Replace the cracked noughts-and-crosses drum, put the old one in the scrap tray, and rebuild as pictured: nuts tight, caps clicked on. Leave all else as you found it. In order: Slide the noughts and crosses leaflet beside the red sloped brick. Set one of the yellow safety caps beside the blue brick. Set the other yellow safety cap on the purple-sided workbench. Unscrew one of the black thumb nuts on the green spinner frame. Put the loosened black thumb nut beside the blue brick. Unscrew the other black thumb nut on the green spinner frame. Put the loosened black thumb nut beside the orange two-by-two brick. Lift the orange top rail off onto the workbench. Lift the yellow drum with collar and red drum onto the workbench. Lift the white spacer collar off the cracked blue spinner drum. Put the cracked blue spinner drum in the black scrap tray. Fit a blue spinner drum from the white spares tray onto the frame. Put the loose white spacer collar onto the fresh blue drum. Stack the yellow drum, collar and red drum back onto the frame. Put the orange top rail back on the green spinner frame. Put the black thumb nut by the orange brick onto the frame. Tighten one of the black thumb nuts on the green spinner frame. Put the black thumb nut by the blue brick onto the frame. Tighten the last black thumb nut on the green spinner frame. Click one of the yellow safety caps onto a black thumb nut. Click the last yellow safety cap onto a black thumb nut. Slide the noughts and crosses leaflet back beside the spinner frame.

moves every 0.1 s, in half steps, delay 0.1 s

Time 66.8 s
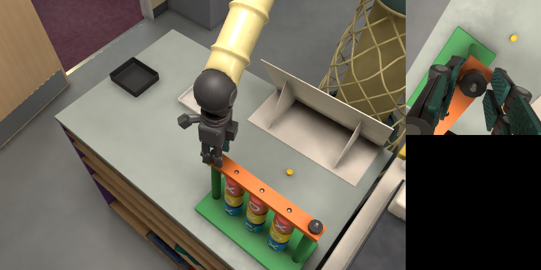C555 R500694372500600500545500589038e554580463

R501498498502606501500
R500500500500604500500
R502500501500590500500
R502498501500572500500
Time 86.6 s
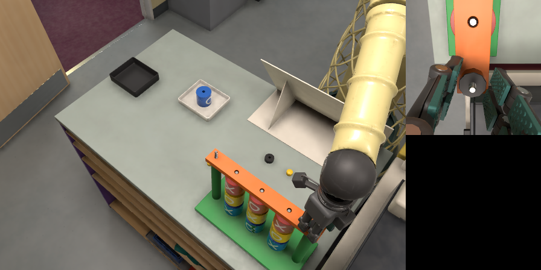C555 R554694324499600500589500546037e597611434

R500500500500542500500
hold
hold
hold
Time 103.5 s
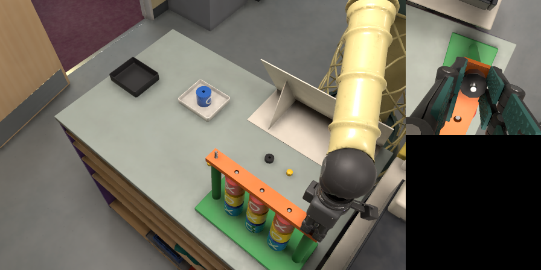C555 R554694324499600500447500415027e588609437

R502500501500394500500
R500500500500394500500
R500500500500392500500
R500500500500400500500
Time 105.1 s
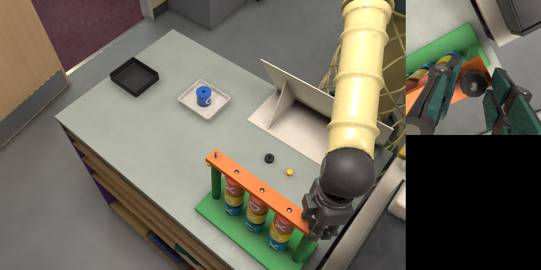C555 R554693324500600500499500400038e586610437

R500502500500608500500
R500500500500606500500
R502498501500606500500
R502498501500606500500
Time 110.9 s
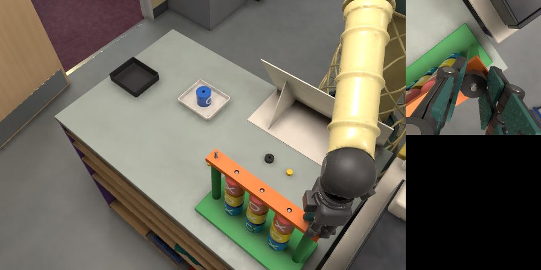C555 R554693324500600500504500400026e586609437

R502496501500402500500
R502496501500416500500
R500498500500442500500
R500500500500474500500
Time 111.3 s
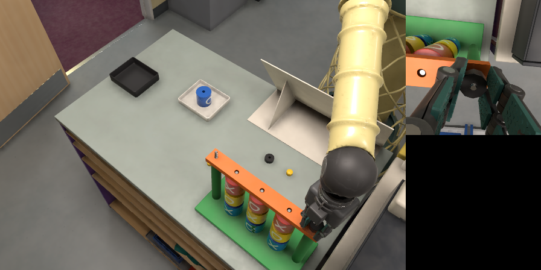C555 R555692324500600500566500425026e584609438

R500500500
hold
hold
R500484500
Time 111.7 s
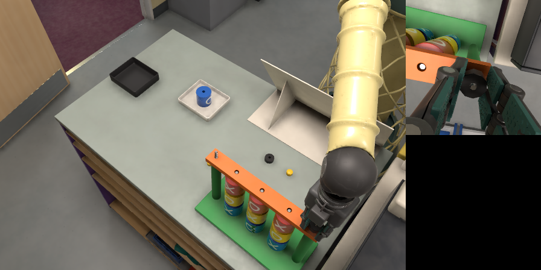C555 R554693324500600500570500429026e584610438

R502468501
R503456505
R505456512500504500500
R514474533500510500500e496414520
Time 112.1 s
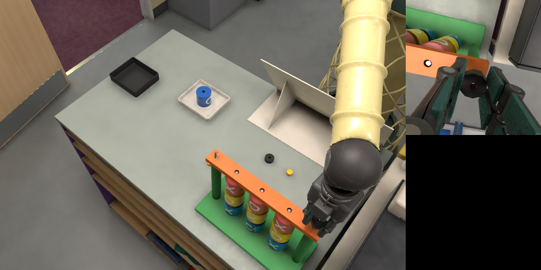C555 R555686325499600500570500429026e584605439

R524498556500514500500
R533522576500520500500
R537540587501524498500
R535562589501526498500
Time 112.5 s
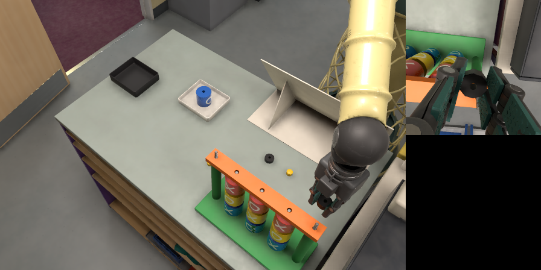C555 R561688338499600499560500420026e583584445

R532580586501526498500
R526594581503528500500
R520598573503528500500
R515606567500528500500
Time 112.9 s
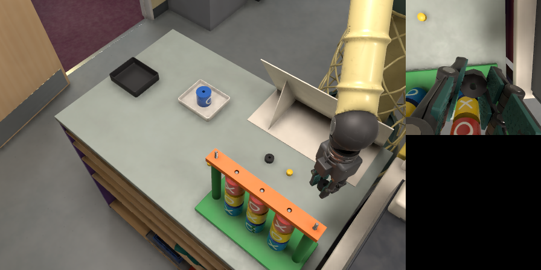C555 R567706356499600500543500410026e583573449

R510610560500528500500
R508610556500526500500e512538479
R508606550500524500500
R507604545500522500500
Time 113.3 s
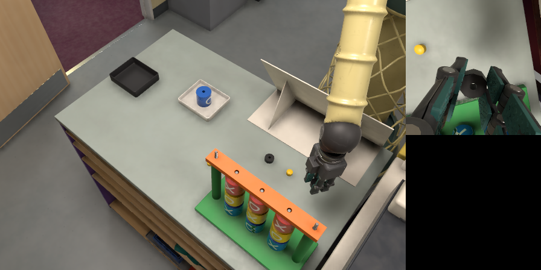C555 R569730369500600500524500403026e585579446

R507600539500520500500
R504588529500514500500
R502574517500508500500
R501552506
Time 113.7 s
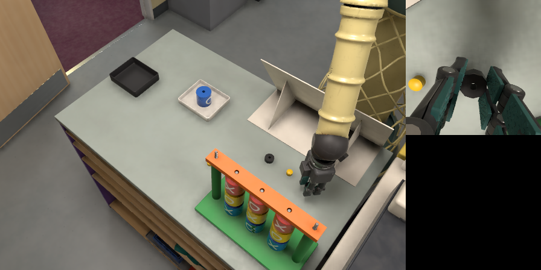C555 R570750376500600500511500401026e585591442

R500532503499500502515
R500512500
R502504501
hold
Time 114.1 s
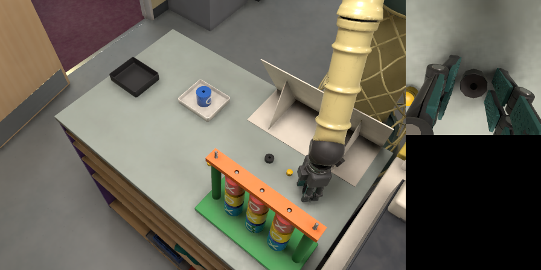C555 R570756377499600500510500401041e585598440

hold
hold
R503482500
R501464498500502500500
R494436495500506500500
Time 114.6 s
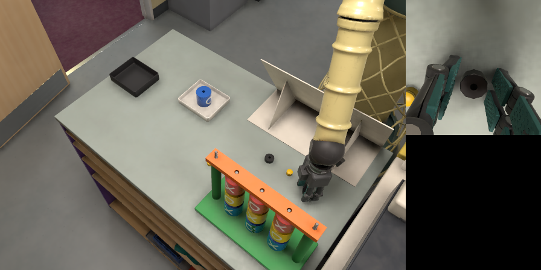C555 R571755377499600500511500401041e585597440

R485412490500510500516e504436517
R474396484500518500500e506428521
R468390479501524498500e504432524
R465388476501528498500
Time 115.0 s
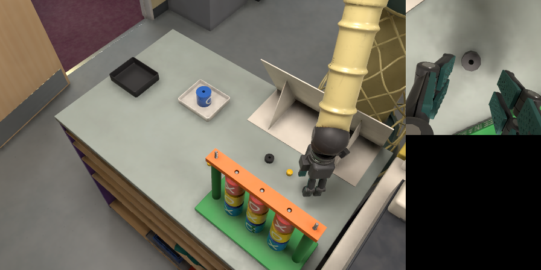C555 R568738375499600499502499400058e586584444

R462390474501530498500
R457390470500532500500
R453394469502532501500
R447400464502534501500
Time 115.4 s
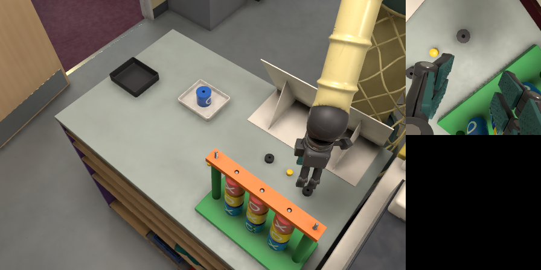C555 R559714369500600499480499402057e587571449

R439410457500536500500
R429424451501536498500
R418440445500536500500
R418464442500534500500
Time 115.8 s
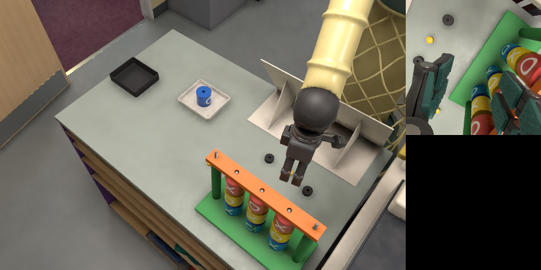C555 R546694361500600500455500411057e585568451

R421484445500530500500
R441500459500522500500
R462504474499512502500
R483504489
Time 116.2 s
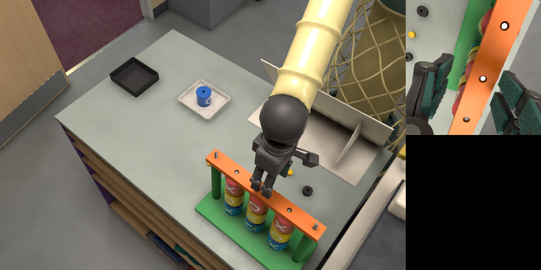C555 R529689350501600501436501423058e579582447

R497500497499502502500
hold
hold
hold
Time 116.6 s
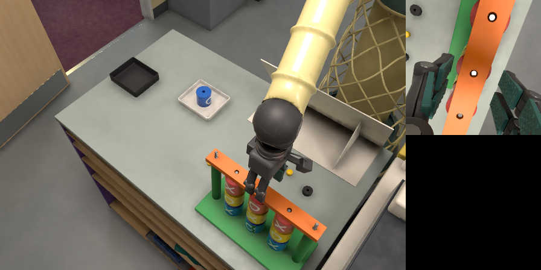C555 R527689348500600500434500425057e578585447

hold
R500508500
R498520499e505514494
R498534499
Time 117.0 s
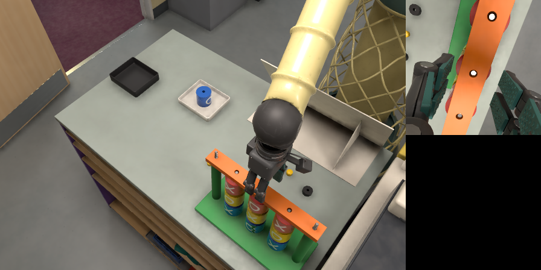C555 R527689348500600500434500425057e578585447

R501538498
R502534501
R502524501
R502512501
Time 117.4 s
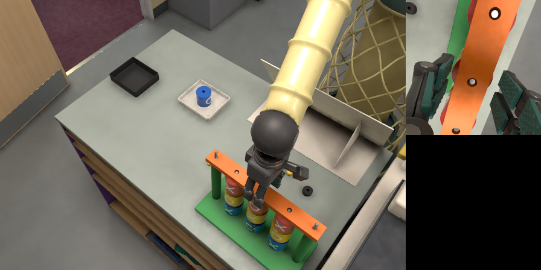C555 R527697348500600500434500425058e578590445

hold
hold
R502500501500500500460
R502500501500500500460
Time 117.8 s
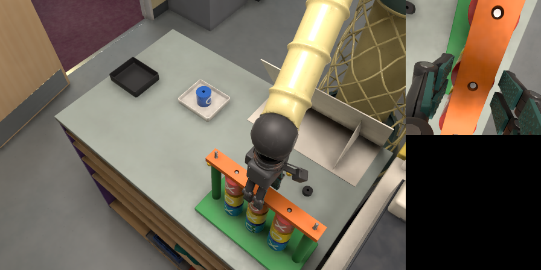C555 R527699348500600500434500425058e578591445

R500498500500500500460
R500498500500500500460
hold
hold
R502484501
